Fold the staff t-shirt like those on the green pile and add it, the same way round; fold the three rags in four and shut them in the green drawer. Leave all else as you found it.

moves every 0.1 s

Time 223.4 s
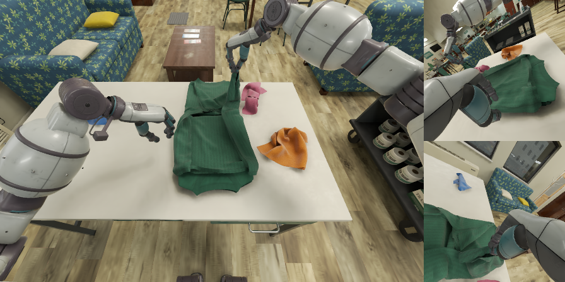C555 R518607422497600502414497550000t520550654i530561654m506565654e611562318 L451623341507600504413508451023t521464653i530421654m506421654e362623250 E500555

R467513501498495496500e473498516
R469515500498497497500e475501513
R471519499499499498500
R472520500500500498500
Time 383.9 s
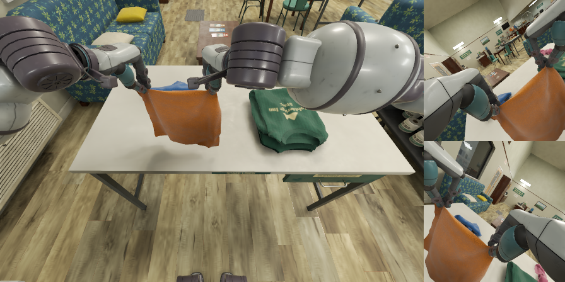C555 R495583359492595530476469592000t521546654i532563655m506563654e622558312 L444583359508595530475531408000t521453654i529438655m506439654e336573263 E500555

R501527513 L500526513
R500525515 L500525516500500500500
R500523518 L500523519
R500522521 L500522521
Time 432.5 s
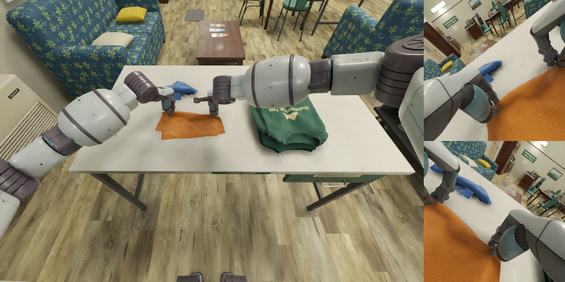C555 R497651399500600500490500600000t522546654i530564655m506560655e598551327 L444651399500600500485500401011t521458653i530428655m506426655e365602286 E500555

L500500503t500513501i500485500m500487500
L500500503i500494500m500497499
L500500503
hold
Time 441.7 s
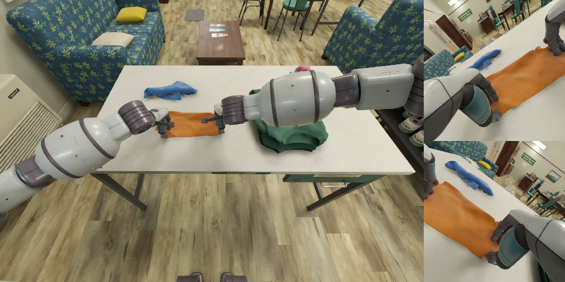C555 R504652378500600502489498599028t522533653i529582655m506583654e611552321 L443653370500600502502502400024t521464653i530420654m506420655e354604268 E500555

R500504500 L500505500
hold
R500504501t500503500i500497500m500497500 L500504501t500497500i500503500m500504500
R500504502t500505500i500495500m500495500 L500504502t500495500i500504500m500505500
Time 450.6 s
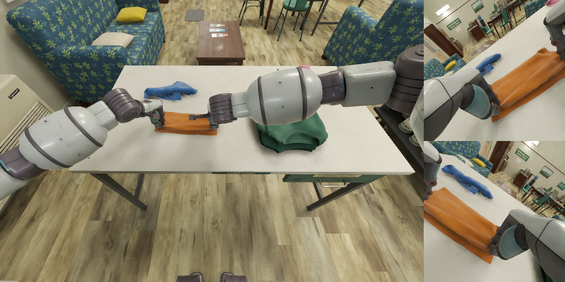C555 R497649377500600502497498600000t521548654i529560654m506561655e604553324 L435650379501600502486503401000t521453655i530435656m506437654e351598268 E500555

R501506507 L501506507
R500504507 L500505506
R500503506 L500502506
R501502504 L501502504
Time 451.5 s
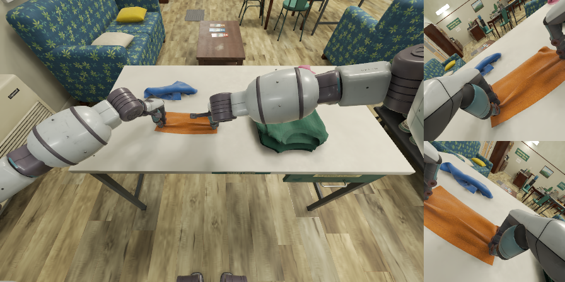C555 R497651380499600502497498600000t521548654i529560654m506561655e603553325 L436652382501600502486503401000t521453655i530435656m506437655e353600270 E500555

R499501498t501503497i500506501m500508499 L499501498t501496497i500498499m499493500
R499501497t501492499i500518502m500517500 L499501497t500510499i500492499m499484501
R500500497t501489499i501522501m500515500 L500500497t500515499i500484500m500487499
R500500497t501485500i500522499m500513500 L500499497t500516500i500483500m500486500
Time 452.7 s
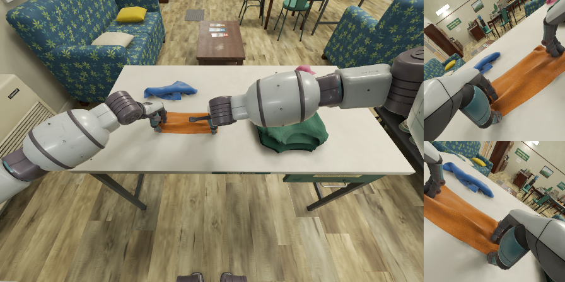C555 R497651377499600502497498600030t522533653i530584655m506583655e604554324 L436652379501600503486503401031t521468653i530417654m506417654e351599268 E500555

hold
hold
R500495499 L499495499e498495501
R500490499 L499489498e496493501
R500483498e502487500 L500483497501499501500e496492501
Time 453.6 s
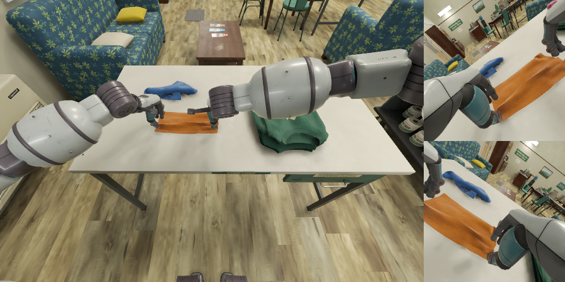C555 R497641375499600502497498600030t522533653i530584655m506583655e606547324 L435641377500600503487503401031t521468653i530417654m506417654e349595269 E500555

R499482499 L500481498
R500487498 L499488498
R500491499 L499492499
R500495500
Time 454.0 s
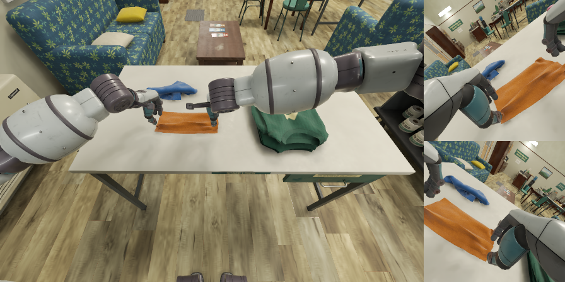C555 R497634374499600503497497600030t522533653i530584655m506583655e607544324 L435635376500600503487503401031t521468653i530417654m506417654e348593269 E500555

L501498500
hold
hold
R510494497t500501500i500499500m500499500
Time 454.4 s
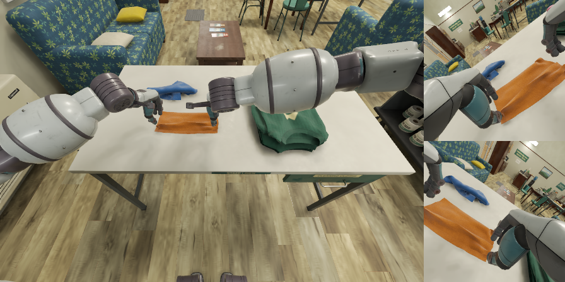C555 R497634374500600502497498600030t522533653i530584655m506583655e607544323 L435635376500600503487503401031t521468653i530417654m506417654e348592269 E500555

R521487493501500500500t500503499i500497499e521489488
R534481489502500500500t500501500i500499500e532484480
R542479487502500500500e539485473
R547481486502500500500e546489466
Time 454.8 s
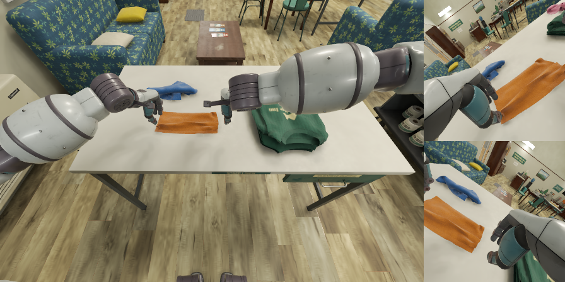C555 R510627371500600505497495600027t522534653i530582655m506582654e620539315 L435635376500600503487503401031t521468653i530417654m506417654e348593269 E500555

R549486485502499500500e545493462
R550493484503499500500e545496458
R550497484503500500500e543499455
R551499485503500500500e542502451
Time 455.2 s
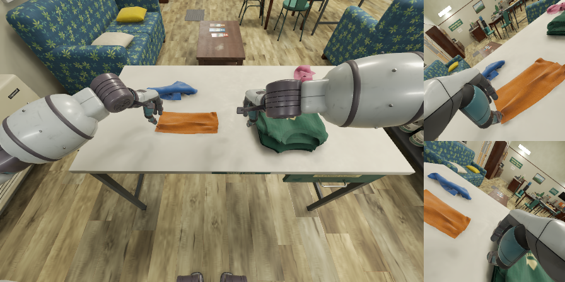C555 R534623364499599510496490599028t521534653i530582655m506582654e639537298 L435635376501600503487503401031t521468653i530417654m506417654e348593269 E500555

R551499485504499500500e540503447
R551500484504500500500e538504444
R551499485504500500500e533505442
R550500483504500500500e531506438
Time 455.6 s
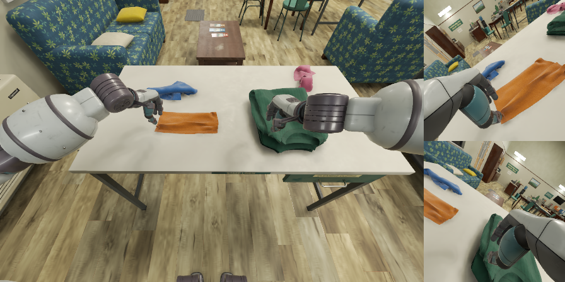C555 R556623357499599517495483599028t521534653i530582655m506582654e655539274 L435635376501600503487503401031t521468653i530417654m506417654e348593269 E500555

R549499482504499500500e527506435
R549500480505499500500e524506431
R549502477507500500500
R547504474508500501500
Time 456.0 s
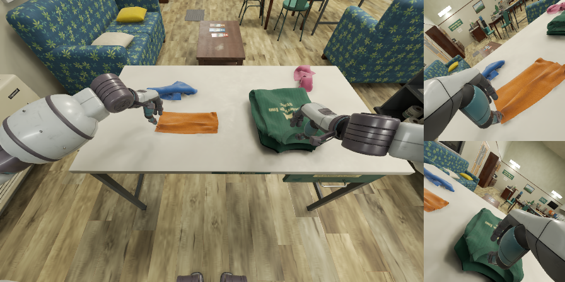C555 R577623349499597525495475597028t521534653i530582655m506582654e666542244 L435635376501600503487503401031t521468653i530417654m506417654e348593269 E500555

R546506472509500501500
R544509470509500500500
R542512469509500500500e499504429
R541514469509501501500e495505431 Le501502501
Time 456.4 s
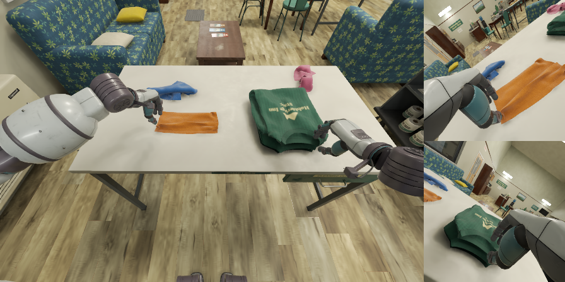C555 R596627336498592538495462592028t522534653i530582655m506582654e668543212 L435635376500600503487503401031t521468653i530417654m506417654e348592269 E500555

R540515468510501501500e492503436
R538516467511500501500e488506438 L500499501500500500500
R535520466511500501500
R527520471510500501500e479529441 Le500502500
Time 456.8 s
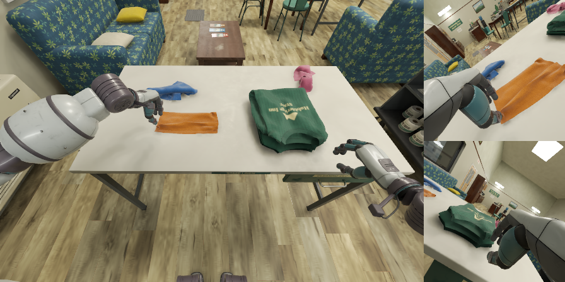C555 R612635323498585552496448585028t521534653i530582655m506582654e663548184 L435635376501600503487503401031t521468653i530417654m506417654e348593269 E500555

R518517476509500500500e478531450
R514516480509500500500e476533455 L499500500e499498500
R515517481509500500500e482521470
R513518482508500500500e502489501
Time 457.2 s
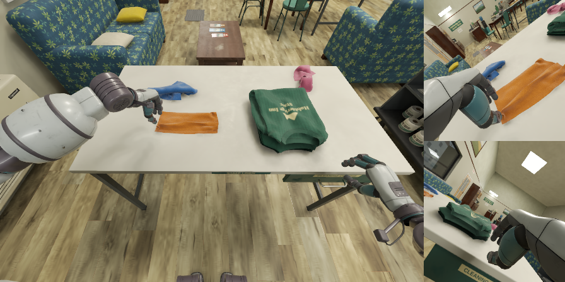C555 R619641314498577563496437577028t521534653i530582655m506582654e654560166 L435635376501600503487503401030t521468653i530417654m506417654e348592270 E500555

R512519482507500501500e519465531
R510517485507499501500e525458546
R510519486507499500500e523468556
R510521488508500500500e522477567
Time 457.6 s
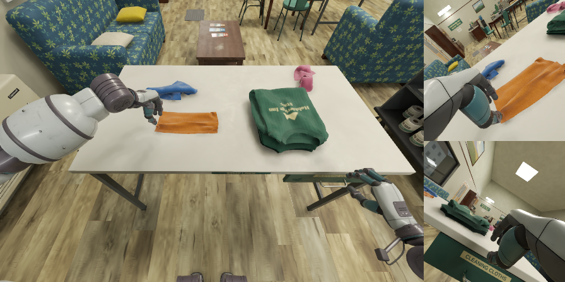C555 R623648307496570571496429570028t521534653i530582655m506582654e662545181 L435635376500600503487503401030t521468653i530417654m506417654e348592269 E500555

R510522489509500500500e518489575
R510525489509500500500e514501576
R510529490509501500500
R510533493509501500500
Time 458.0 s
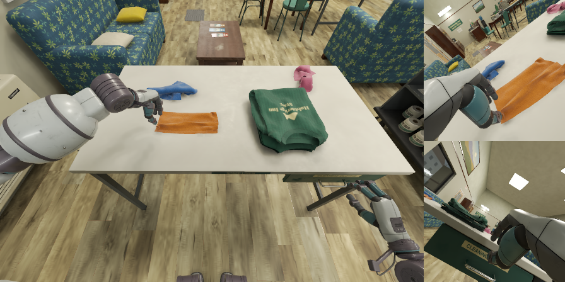C555 R628659302495560580497420560028t521534653i530582655m506582654e668545212 L435635376500600503487503401030t521468653i530417654m506417654e348593269 E500555

R508535495508501500500
R505529498506501500500e494531548
R503519500504501499500
L500499499
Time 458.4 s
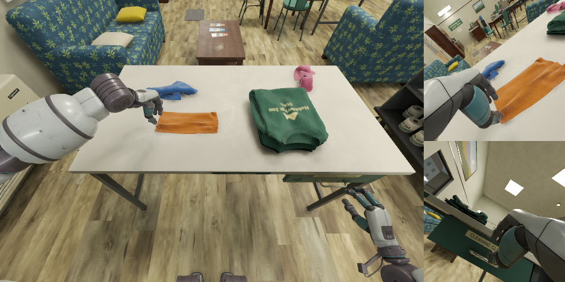C555 R630670301495553585497415553028t521534653i530582655m506582654e666557233 L435635376500600503487503401030t521468653i530417654m506417654e348592269 E500555

R499501501
hold
hold
hold
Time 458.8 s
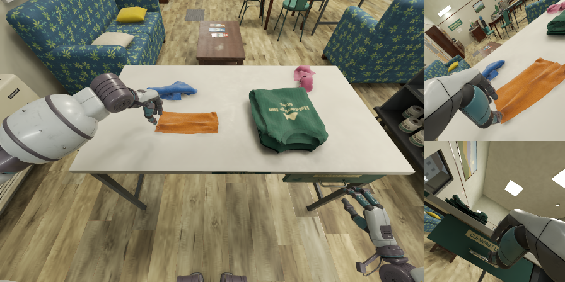C555 R629670302496553585497415553028t521534653i530582655m506582654e666557234 L435635376500600503487503401030t521468653i530417654m506417654e348592269 E500555

R501504504i500498500m500499500
R501508508500501500500t500501500e498508505
R501513512t500506499i500495499m500498499e497512507
R502515514499501500500t500502500i500499500m500499500e496514508
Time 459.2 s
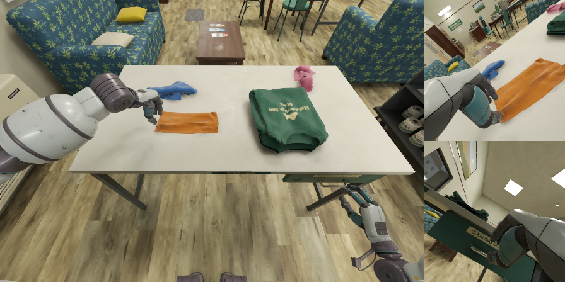C555 R630674305496553585498415553023t522537653i530579654m506581654e665560236 L435635376500600503487503401030t521468653i530417654m506417654e348593269 E500555

R502514514500501500500t500504499i500497499m500498499e496514508
R502513512500502500500t500498500i500501500m500500501e497512504
R501510509i500501500e498509501
R501506507t500498501e499505500
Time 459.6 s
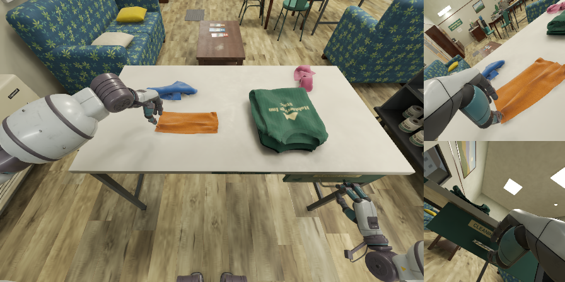C555 R631678310498553585499415553023t521536652i530579654m506581655e664566238 L435635376500600503487503401030t521468653i530417654m506417654e348593269 E500555

hold
hold
hold
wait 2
R500501501
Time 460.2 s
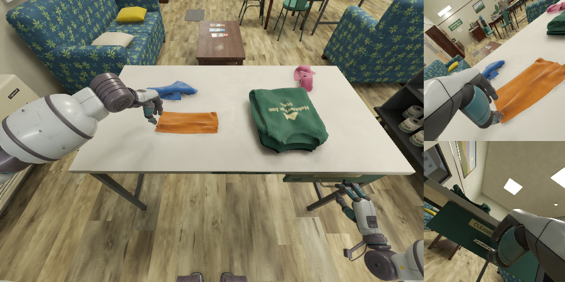C555 R631679311498553585499415553024t522536653i530580654m506581655e664566238 L435635376500600503487503401030t521468653i530417654m506417654e348592269 E500555

R500502503
R500503504e500502496
R499503505
R500503504
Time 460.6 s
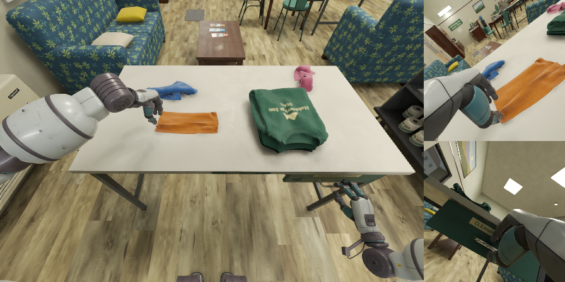C555 R631680312498553585499415553024t522536653i530580654m506581655e663567238 L435635376500600503487503401030t521468653i530417654m506417654e348592269 E500555

R499502505
R499502505e500502497
R499503505e500503495
R500503504
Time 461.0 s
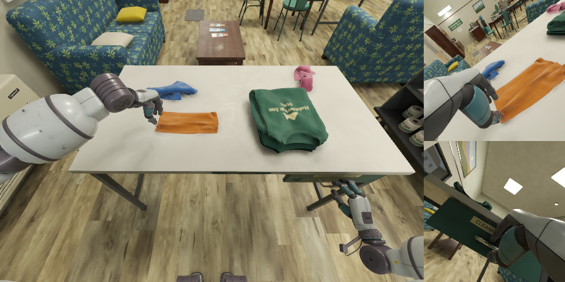C555 R630681315498553585499415553024t522536653i530580654m506581655e663569237 L435635376501600503487503401030t521468653i530417654m506417654e348593269 E500555

R500502504
R500502504
R500502503500499500500
R500501502
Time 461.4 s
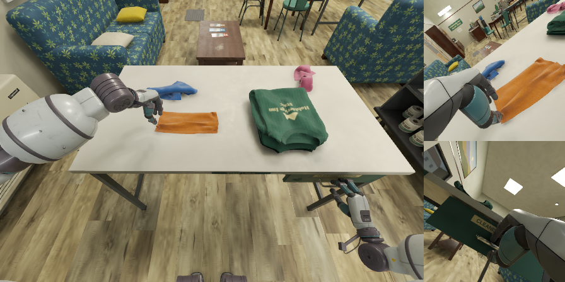C555 R630682316497553585498415553024t522536653i530580654m506581655e663570238 L435635376500600503487503401030t521468653i530417654m506417654e348592269 E500555

R500500501500500500500
R500500500
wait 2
Rt500503500i500498500m500496499
Rt500505500i500496500m500494499
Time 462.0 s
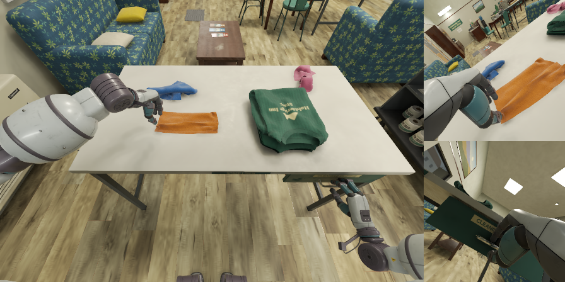C555 R630682316497553585499415553023t522536653i530580654m506580655e663570238 L435635376500600503487503401030t521468653i530417654m506417654e348592269 E500555

Rt500505500i500496500m500494500
Rt500505500i500496500m500495500
Rt500504500i500496500m500495500
Rt500504500i500496500m500495500
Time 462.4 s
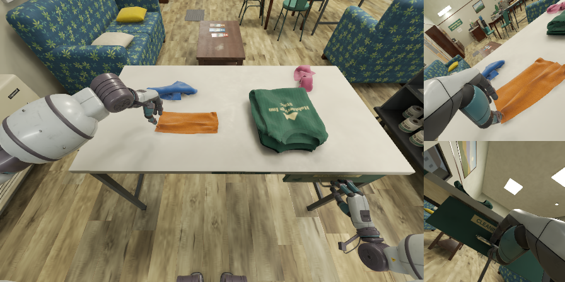C555 R630682316497553585499415553011t522542653i530574654m506573655e663570238 L435635376500600503487503401030t521468653i530417654m506417654e348592269 E500555

Rt500504500i500495500m500499500
Rt500504500i500495500m500501500
Rt499505500i500501500
Rt500503499i500497499m500497499
Rt501512496i500491497m500493498
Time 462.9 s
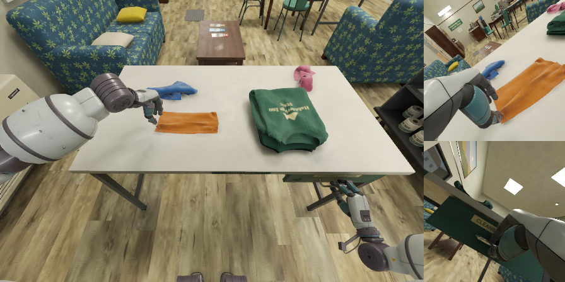C555 R630682316497553585499415553006t522546654i530573655m506573655e663570238 L435635376500600503487503401030t521468653i530417654m506417654e348592269 E500555

Rt502520492i499484494m500490496
Rt503523491i499483493
Rt502523491i499483493m501491496
Rm501491496
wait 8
R500500498
R500500496
R500500495
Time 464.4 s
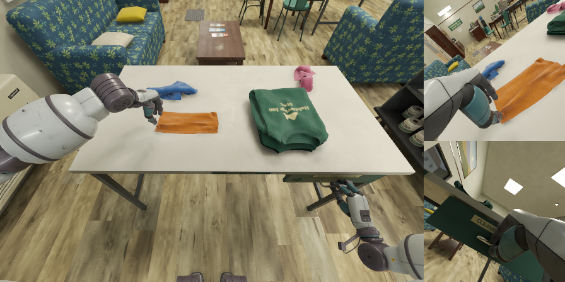C555 R630682316497553585499415553002t521548653i530571654m505571655e663570238 L435635376500600503487503401030t521468653i530417654m506417654e348592269 E500555

R500500492
R500500490
R500500488
R500500487
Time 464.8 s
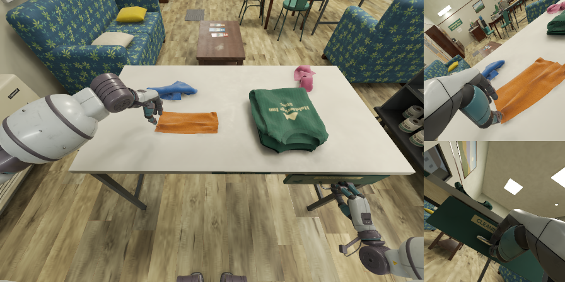C555 R630682313497553585499415553002t521548653i530571655m505571655e663570237 L435635376500600503487503401030t521468653i530417654m506417654e348592269 E500555

R500500485
R500500484
R500500482
R500499480
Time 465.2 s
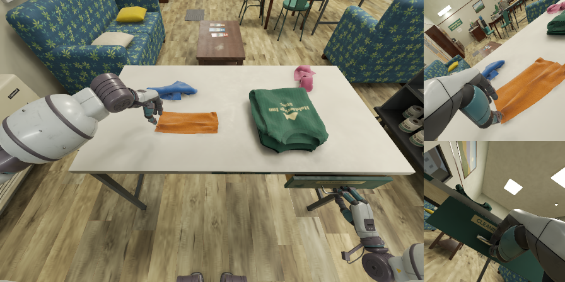C555 R630682308497553585499415553002t521548653i530571655m505571655e663570235 L435635376501600503487503401030t521468653i530417654m506417654e348592269 E500555

R500499478
R500500476
R500500475
R500499473
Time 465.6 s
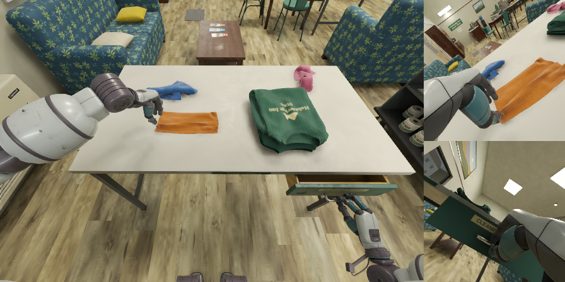C555 R630682299497553585498415553002t521548653i530571655m505571655e664569233 L435635376501600503487503401030t521468653i530417654m506417654e348592269 E500555

R500499472
R500499472
R500499472
R500499472
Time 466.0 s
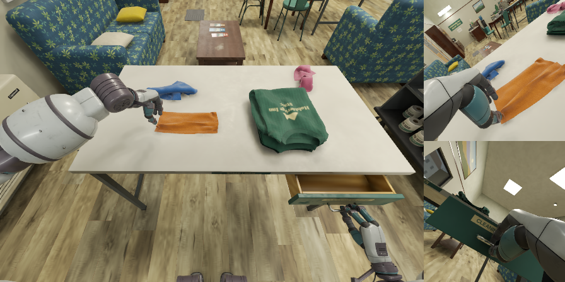C555 R630682289497553585499415553002t521548653i530571654m505571655e664569231 L435635376501600503487503401030t521468653i530417654m506417654e348592269 E500555

R500499472
R500499473
R500499473
R500499472
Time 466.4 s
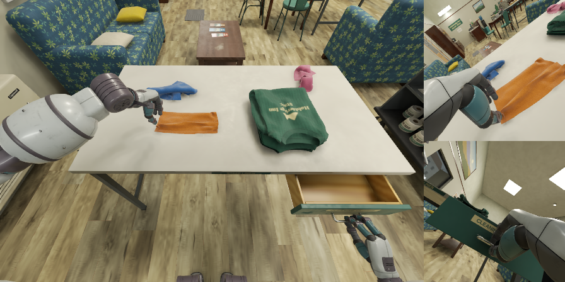C555 R630683279497553585499415553003t521548653i530571654m505571655e664570229 L435635376501600503487503401030t521468653i530417654m506417654e348592269 E500555

R500499472
R500499472
R500499473
R500499474
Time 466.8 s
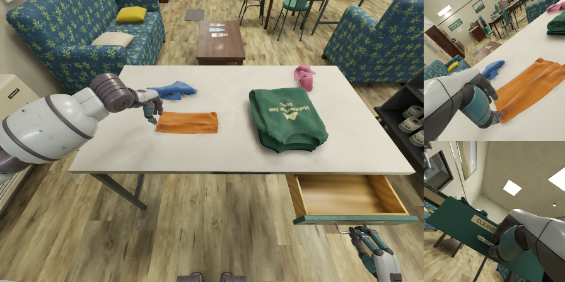C555 R630683269497553585498415553003t521548653i530571654m505571655e664571227 L435635376500600503487503401030t521468653i530417654m506417654e348592269 E500555

R500499475
R500498476
R500499478
R500499481
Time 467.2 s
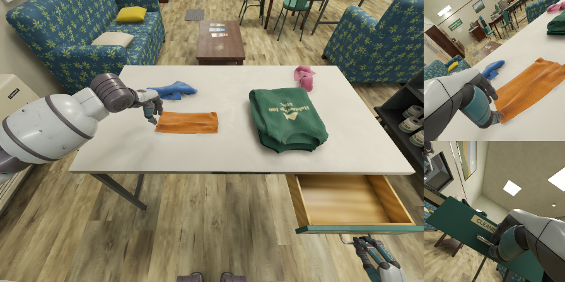C555 R630683262497553585498415553003t521548653i530571654m505571655e663573225 L435635376500600503487503401030t521468653i530417654m506417654e348592269 E500555

R500498484
R500498486
R500499488
R500499490
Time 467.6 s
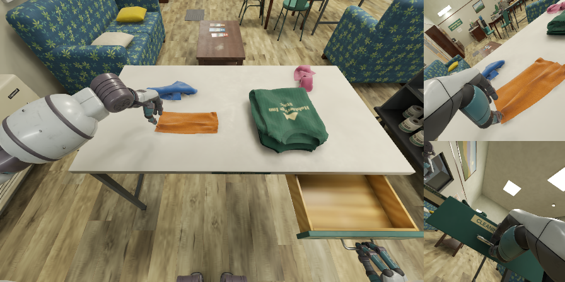C555 R630683258497553585498415553003t521548653i530571654m505571655e663573225 L435635376500600503487503401030t521468653i530417654m506417654e348592269 E500555

R501498492
hold
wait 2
R500498495
R500498493499500500500
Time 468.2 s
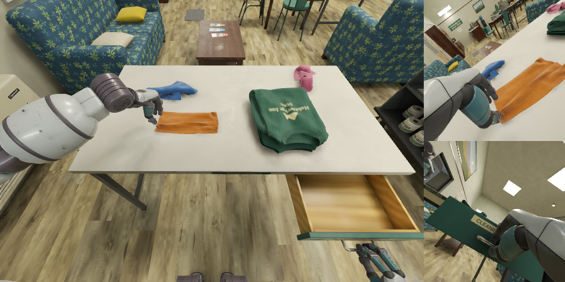C555 R630683257497553585498415553003t521547653i530571654m505571655e663574224 L435635376500600503487503401030t521468653i530417654m506417654e348592269 E500555

R500498492498500500500
R500498491497500500500e502493493
R500498490497500500500e502493492
R500498490497500500500e502494494
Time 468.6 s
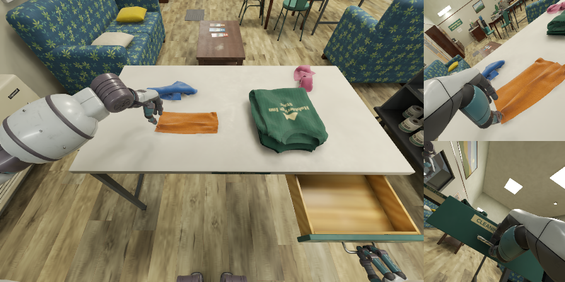C555 R630683255497556583499417556003t521548653i530571654m505571655e664572223 L435635376500600503487503401030t521468653i530417654m506417654e348592269 E500555

R500498490497500500500e502494495
R500498491497500499500e502494495
R500498491497500499500e502494495
R500498490497500500500e502493495
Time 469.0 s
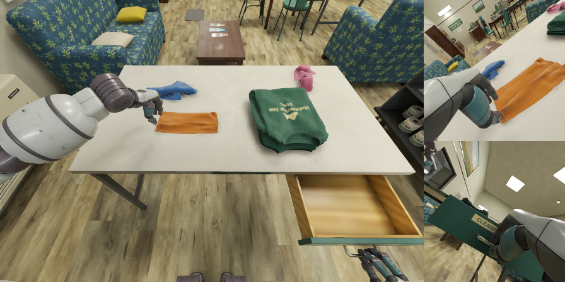C555 R630683252498559581498419559003t521548653i530571654m505571655e664569221 L435635376500600503487503401030t521468653i530417654m506417654e348592269 E500555

R500498490
R500498491498500500500
R500498491497500500500
R500498490497500500500
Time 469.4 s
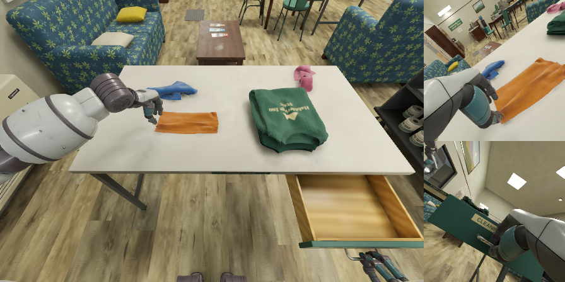C555 R630683250498562579498421562003t521547653i530571654m505571655e665568220 L435635376500600503487503401030t521468653i530417654m506417654e348592269 E500555

R500498490497500500500
R500498490497500500500
R500498490497500499500
R500498490497500499500
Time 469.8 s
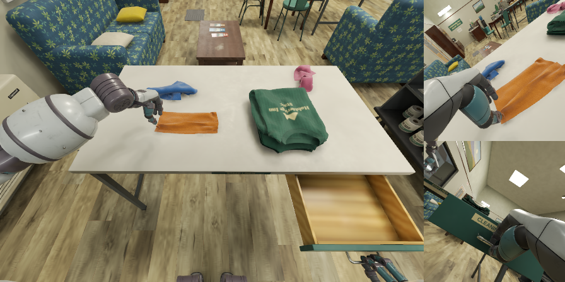C555 R630683247498565576498424565003t521547653i530571654m505571655e665566219 L435635376500600503487503401030t521468653i530417654m506417654e348592269 E500555

R500498490497500500500
R500498490
R500498490498500500500
R500498491
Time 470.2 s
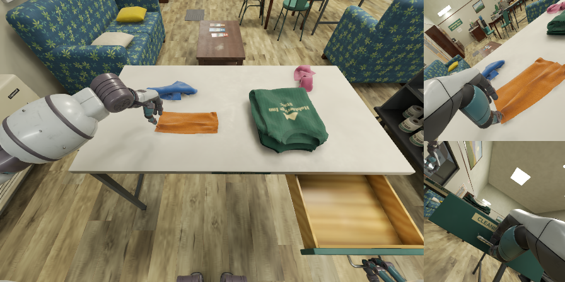C555 R630682245498567574498426567003t521547653i530571654m505571655e665565219 L435635376500600503487503401030t521468653i530417654m506417654e348592269 E500555

R500498491
R500498490499499500500
R500498490
R500498490499500500500
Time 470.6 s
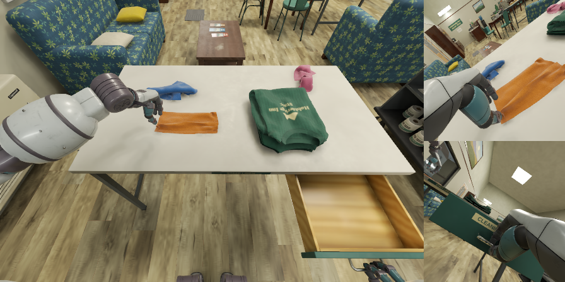C555 R630682242498568573498426568003t521547653i530571654m505571655e665565218 L435635376500600503487503401030t521468653i530417654m506417654e348592269 E500555

R500498490
R500498490498500500500
R500498491
R500498491
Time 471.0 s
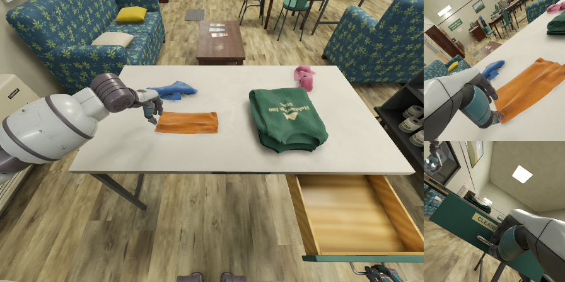C555 R630682240498569572498428569003t521547653i530571654m505571655e666564218 L435635376500600503487503401030t521468653i530417654m506417654e348592269 E500555

R500498490499500500500
R500498490
R500498490499500500500
R500498490
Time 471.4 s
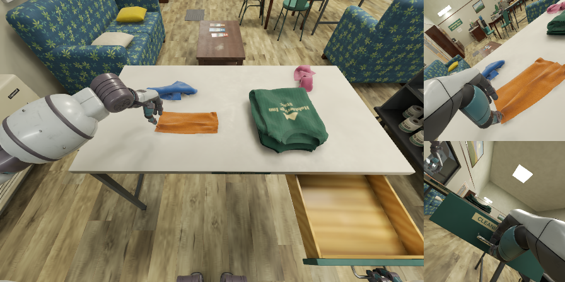C555 R630682238498570572498428570003t521547653i530571654m505571655e665565218 L435635376500600503487503401030t521468653i530417654m506417654e348592269 E500555

R500498490499500500500
R500498490
R500498490499500500500
R500498490498500500500
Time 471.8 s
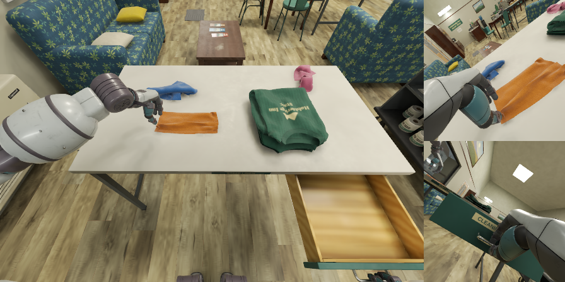C555 R630682235498570571498429570003t521547653i530571654m505571655e665565217 L435635376500600503487503401030t521468653i530417654m506417654e348592269 E500555

R500498490
R500498490
R500498490499500500500
R500498490
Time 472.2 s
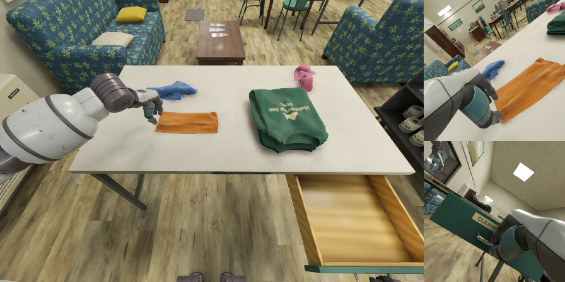C555 R630682233498571570498430571003t521548653i530571655m505571655e665565217 L435635376500600503487503401030t521468653i530417654m506417654e348592269 E500555

R500498489
R500498488498500499500
R500499488t503520492i500480492m501487494
R500500500500500500500t502515494
